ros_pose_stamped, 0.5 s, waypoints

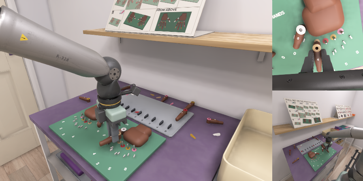R 400 -52 50, 0 0 -100, -26 -96 0, 16. Base. Camera 125 -398 414, 68 60 -42, 65 -76 -2
pose: {position: {x: 0.3996, y: -0.0524, z: 0.0500}, orientation: {x: -0.991, y: 0.133, z: 0.002, w: 0.000}}
gripper: {position: 0.0160}
base: {forward: 0.0000, left: 0.0000, turn_left: 0.000}

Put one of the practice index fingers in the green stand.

pose: {position: {x: 0.3996, y: -0.0517, z: 0.0394}, orientation: {x: -0.991, y: 0.133, z: 0.002, w: 0.001}}
gripper: {position: 0.0003}
